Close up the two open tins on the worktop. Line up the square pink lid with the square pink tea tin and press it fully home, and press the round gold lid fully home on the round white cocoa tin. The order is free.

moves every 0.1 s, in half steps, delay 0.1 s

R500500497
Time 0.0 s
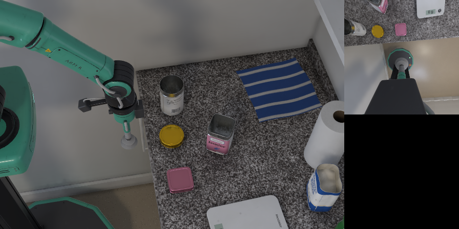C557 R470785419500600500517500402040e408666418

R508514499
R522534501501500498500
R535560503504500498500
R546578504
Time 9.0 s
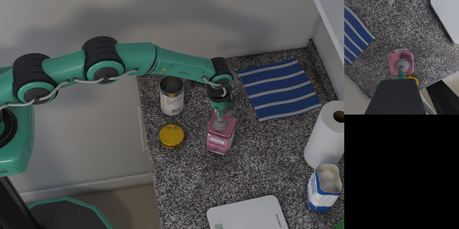C557 R535825457510599503464506407000e460724437

hold
R504508498
R503518500
R501524498
R500526497
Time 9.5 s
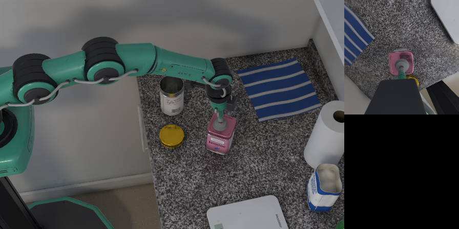C557 R535826457510599503464506407000e460725437

R500528497
R497530498
R497530498
R497532498
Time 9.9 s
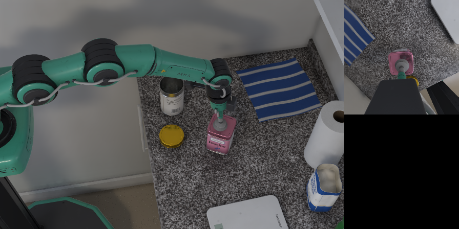C557 R535827457510599503464506407000e460726437

R497532498
hold
hold
hold
hold
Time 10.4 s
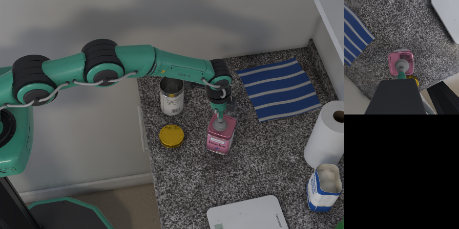C557 R535827457510599503464507407000e460726437

R503504500499500502530
R501502498
R501490498
R496476499
R480464500
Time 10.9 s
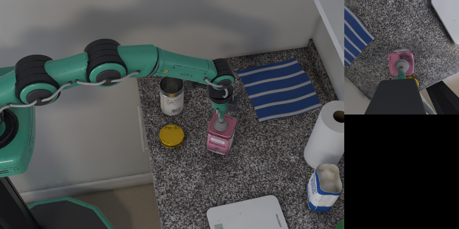C557 R536826457509600502464505407040e460723437

R462466502500500500500
R436480506500500503500
R417500512499500504500
R409520513498500506500
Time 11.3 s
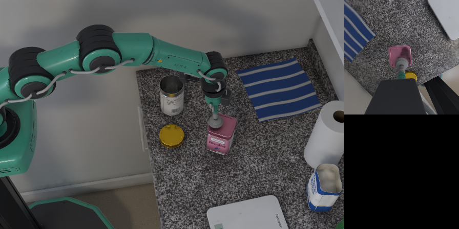C557 R529821458509600502464506407040e456713437

R413532511498500506500
R417542509500500507500
R423548508
R433550508499500504500
